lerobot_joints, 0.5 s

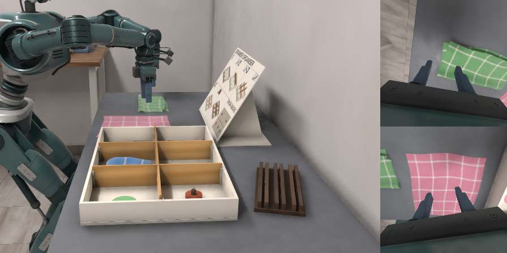R joints 110 46 -112 102 -78 80 37, 467 -215 909, 2 0 -100, 26 -96 0, 52. L joints 99 41 -105 93 -82 80 -124, 493 197 869, -2 -2 -100, 9 -100 1, 53. Torso joints 315. Base. Camera 479 -1769 1321, 9 94 -32, 100 -9 2
{"right_j1.pos": 110.4, "right_j2.pos": 45.8, "right_j3.pos": -112.0, "right_j4.pos": 102.1, "right_j5.pos": -78.3, "right_j6.pos": 79.7, "right_j7.pos": 37.3, "right_grip.pos": 47, "left_j1.pos": 99.1, "left_j2.pos": 41.1, "left_j3.pos": -105.2, "left_j4.pos": 93.4, "left_j5.pos": -82.2, "left_j6.pos": 80.4, "left_j7.pos": -124.0, "left_grip.pos": 48, "t1.pos": 315.3, "forward.pos": 0.0, "left.pos": 0.0, "turn_left.pos": 0.0}

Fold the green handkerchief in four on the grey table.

{"right_j1.pos": 113.7, "right_j2.pos": 53.1, "right_j3.pos": -115.3, "right_j4.pos": 105.8, "right_j5.pos": -78.6, "right_j6.pos": 79.9, "right_j7.pos": 48.8, "right_grip.pos": 47, "left_j1.pos": 99.0, "left_j2.pos": 42.5, "left_j3.pos": -104.9, "left_j4.pos": 95.4, "left_j5.pos": -83.1, "left_j6.pos": 79.2, "left_j7.pos": -128.5, "left_grip.pos": 48, "t1.pos": 315.7, "forward.pos": 0.0, "left.pos": -0.2, "turn_left.pos": 0.0}
